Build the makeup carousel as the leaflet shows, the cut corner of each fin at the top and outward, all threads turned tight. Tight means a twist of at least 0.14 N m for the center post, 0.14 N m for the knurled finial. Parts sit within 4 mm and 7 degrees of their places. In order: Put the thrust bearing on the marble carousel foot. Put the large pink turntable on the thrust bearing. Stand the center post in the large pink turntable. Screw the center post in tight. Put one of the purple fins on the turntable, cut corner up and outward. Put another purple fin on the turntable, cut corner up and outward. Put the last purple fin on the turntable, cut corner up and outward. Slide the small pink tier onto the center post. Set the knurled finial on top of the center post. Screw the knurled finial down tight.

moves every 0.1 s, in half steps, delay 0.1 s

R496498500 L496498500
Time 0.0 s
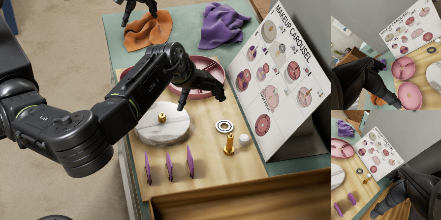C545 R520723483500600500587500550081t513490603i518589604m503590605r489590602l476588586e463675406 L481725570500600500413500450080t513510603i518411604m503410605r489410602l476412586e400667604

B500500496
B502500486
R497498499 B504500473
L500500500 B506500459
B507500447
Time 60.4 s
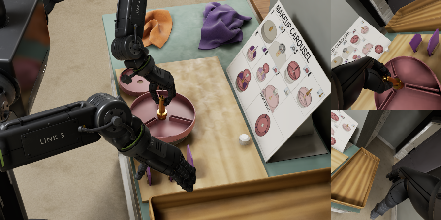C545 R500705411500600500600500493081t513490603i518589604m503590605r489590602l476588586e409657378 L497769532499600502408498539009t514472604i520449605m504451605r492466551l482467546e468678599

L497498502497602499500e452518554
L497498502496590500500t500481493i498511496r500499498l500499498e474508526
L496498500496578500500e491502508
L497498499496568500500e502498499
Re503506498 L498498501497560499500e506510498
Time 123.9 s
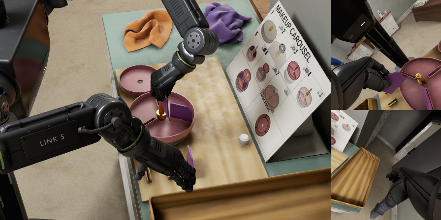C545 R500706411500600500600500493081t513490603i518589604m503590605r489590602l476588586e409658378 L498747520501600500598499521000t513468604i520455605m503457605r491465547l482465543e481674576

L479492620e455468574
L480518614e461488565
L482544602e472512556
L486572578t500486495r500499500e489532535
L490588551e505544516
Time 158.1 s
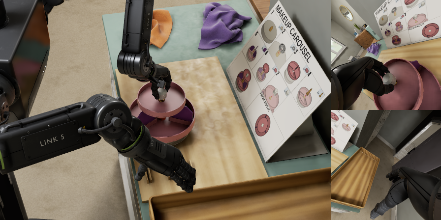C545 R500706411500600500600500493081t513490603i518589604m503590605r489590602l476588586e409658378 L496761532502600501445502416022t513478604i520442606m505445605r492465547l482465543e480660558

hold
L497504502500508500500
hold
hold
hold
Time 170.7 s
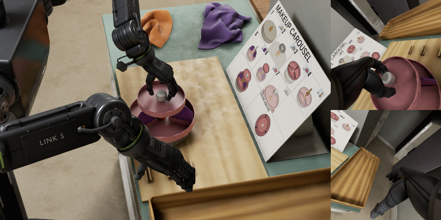C545 R500705411500600500600500493081t513490603i518589604m503590605r489590602l476588586e409658378 L496763532499600499401499511039t513487605i520435605m506435605r491466555l482467550e463696607

L497500495503388501500e615360334
L499498503504378500500e597336303
L501494509509366499500e566362302
L501492509509362499500t500498500i500501500m500501500e535400324
L499494506506392498500t500494500i500505500m500505500e515434372
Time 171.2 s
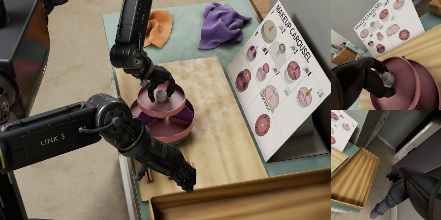C545 R500706410499600500600501493081t513490603i518589604m503590605r489590602l476588586e409657378 L496763532499600499431499427039t513487605i520435605m506435605r491466555l482467550e481669571

L498496504504438500500e503460420
Lt500494500i500505500m500505500e498474456
Lt500495500i500505500m500505500e497482473
Lt500495500i500505500m500505500
L498498501500500500500t500500499i501500500m500505500
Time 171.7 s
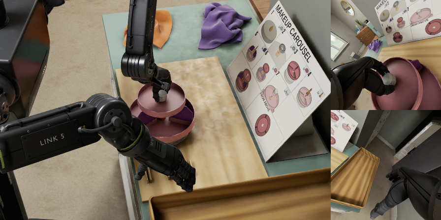C545 R500706411500600500600500493081t513490603i518589604m503590605r489590602l476588586e409657378 L496763532500600500453500412025t513480605i520442606m506443605r491466555l482467550e481663560

Li500499500m500505500
L498498501500502500500t500496499i500503499m500501499
L498500501500534500500t500489498i499506499m500503498r500500499l500500499
L498500501500578500500t501487498i499507499m499504498r500500497l501500498
L497498502500616500500e481490564
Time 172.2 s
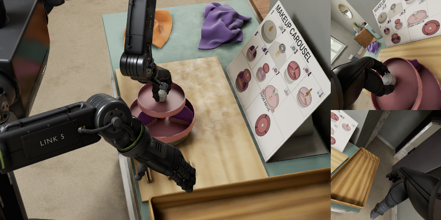C545 R500706411500600500600500493081t513490603i518589604m503590605r489590602l476588586e409657378 L497763532500600500438500421024t513479604i520442605m505444605r491466554l482467549e480662561

L497498502498632501500t501488497m500505498l501500498e475516618
L497498502498636501500t501487497i499507498m500506498r500500498l501500498e461546662
L497498502497638499500t501486496i499509497m500508497r500500498e439566684
L497498502497638499500t501485496r500500498l500500498e419572678
L496498500498638497500i499509498r500500498l500500498e410566652
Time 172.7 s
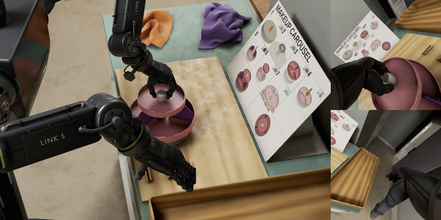C545 R500706411500600500600500493081t513490603i518589604m503590605r489590602l476588586e409658378 L497763532498600501402498522022t513478604i520442605m504444605r492466551l482467546e471670592

L496498500499626498500r500500498e420550613
L494498502497610499500r500500498l500500498e441532568
L496498500496598500500
L496498500496586500500e485508514
L496498500497578499500e498504504
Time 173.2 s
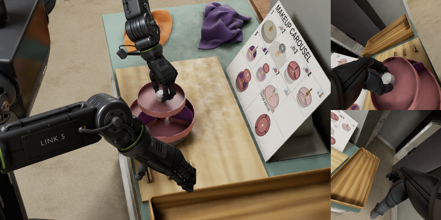C545 R500706411499600500600501493081t513490603i518589604m503590605r489590602l476588586e409658378 L497763532499600502442498582022t511476604i520441606m504442605r492466549l482467544e459676608

L497498499497570499500t503488497i499511498m501510497r500499499l500499499e502522506
L497498499497568499500e502550511
L494498499498582501500e502582515
L494498502499606503500
L494498502498626504500
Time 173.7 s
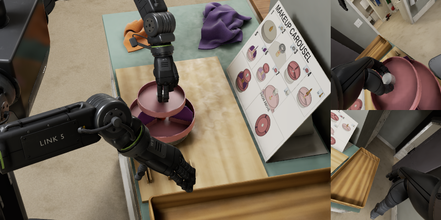C545 R500706411500600500600500493081t513490603i518589604m503590605r489590602l476588586e409658378 L497763532501600502499498600022t512477605i521442606m505443605r492465548l482466543e460687609

L494498502496636505500t502486496i498510497r500499499l500499500
L493498500496638505500e575522424
L492498503498638504500e578504410
L494498502499638503500e577470394
L494498502501638502500t505485496i499508498r499499500e571446381
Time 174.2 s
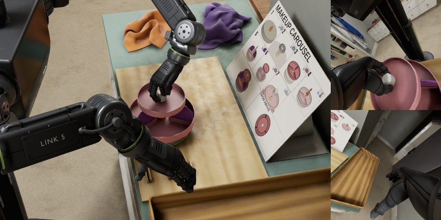C545 R500706411500600500600500493081t513490603i518589604m503590605r489590602l476588586e409657378 L497763532501600499590500543022t510479604i520444605m505444605r492465547l482465543e474691594

L495496503501610502500e554438392
L495496503501564502500
hold
hold
hold
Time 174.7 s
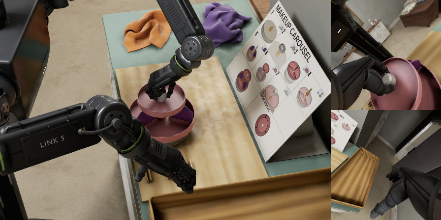C545 R500706410500600500600500493081t513490603i518589604m503590605r489590602l476588586e409657378 L497763531500600499600500505023t513480605i520444605m505445605r491464547l482465543e481683581

Lt502484496i499506498m500506498
Lt501492498i500503499m500503499
Lt501500500i500499500m500500499
Lt501501500m500499500
Lt501501500i500498500m500498500
Lt501501500i500497500m500498500
